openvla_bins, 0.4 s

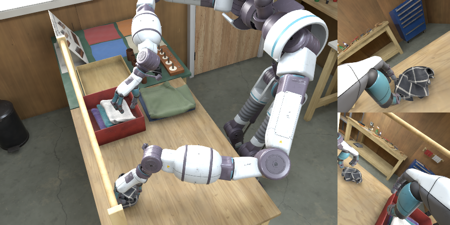R -200 -25 1436, -11 77 63, -83 28 -48, 38, tips 21 29 153, 30 87 155, 6 88 154. L -167 353 1287, 4 70 71, 92 -30 24, 46, tips 21 -25 153, 30 -91 154, 6 -91 155. Base. Camera 1221, -4 -71 -71

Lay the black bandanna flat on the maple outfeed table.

128 128 128 128 128 128 83 128 128 128 128 128 128 128 128 128 128 133 133 128 128 128 100 128 128 128 128 128 128 128 128 128 128 128 128
